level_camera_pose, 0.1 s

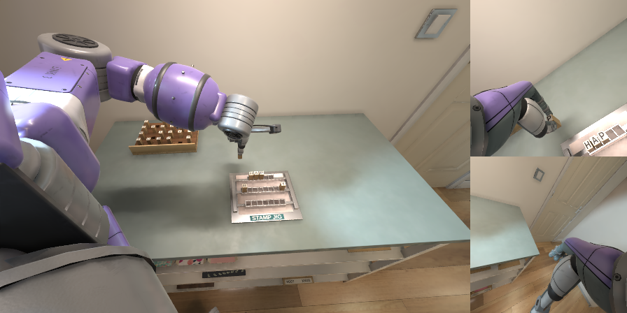R 434 208 -23, 0 100 0, 72 0 69, 96, tips 15 -12 123, 21 106 124, 4 106 125, -13 107 122. L 15 411 411, 0 100 0, 6 0 -100, 3, tips 16 -34 124, 16 -59 125, 6 -46 63, -10 -43 56. Base. Head 46 47. Camera 525, 0 74 68, 100 0 0
R609552244500600500572500569096t500500500i500500500m500500500r500500500 L504603353500600500506500400003t500500500i500500500m500500500r500500500 B500500500 E500500

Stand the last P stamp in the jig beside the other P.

L516604347500600500506500400000t501492498i501508498m500501501r500501501
